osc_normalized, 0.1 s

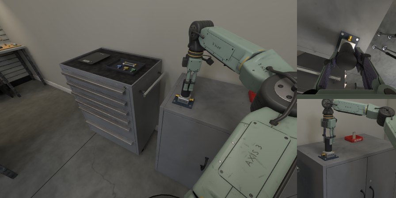R 807 1 116, 0 0 -100, -98 -18 0, 46. Camera 237 27 458, 73 24 -64, 31 -95 0

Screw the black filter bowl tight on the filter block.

[0.004, 0.001, 0.006, 0.000, 0.000, -0.335, 0.36]
